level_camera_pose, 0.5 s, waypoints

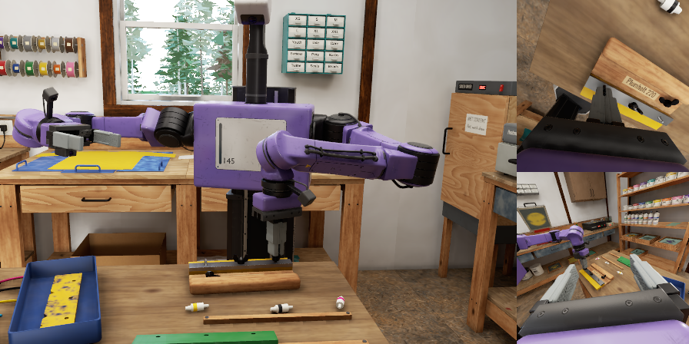R -340 139 975, 88 7 -47, -47 -5 -88, 94. L 46 356 935, 0 100 0, -88 0 -47, 3. Camera 413, 0 20 98, 100 -2 0
R415535494588507453453495412094 L511589484500600500412500453003

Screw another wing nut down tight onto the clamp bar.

R415535493 L511590484500600500430500571000
